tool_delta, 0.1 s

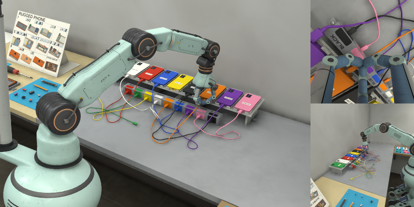R 198 934 1507, -7 99 -12, -99 -6 11, 1, tips 0 -8 133, 9 5 130, -7 5 133. Base. Camera 1019, 0 53 85, 100 0 0

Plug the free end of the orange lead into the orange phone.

R497499501500500500499t500503498i501501500m506496496 B500500500
